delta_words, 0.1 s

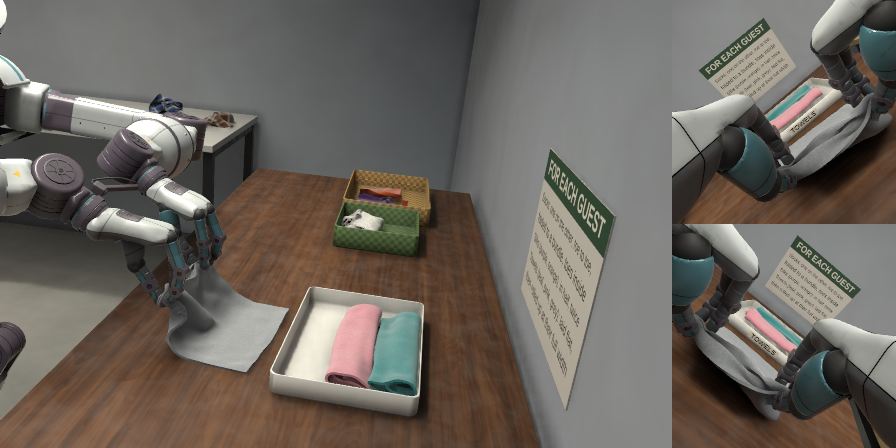R -249 496 987, 32 95 -6, 95 -32 1, 3, tips 21 43 155, 30 67 155, 5 65 156. L -219 497 1137, 32 95 -6, -89 32 33, 6, tips 22 -40 154, 29 -67 155, 6 -65 155. Base. Camera 1402, 3 33 94, 100 -9 0

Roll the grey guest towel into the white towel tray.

R left 20 down 18 away 4 tipleft 1 close 3t502519494i499488496m501492496 L left 19 down 19 away 3 tipleft 1 close 6t501484496i500513495m501505497 B500500500
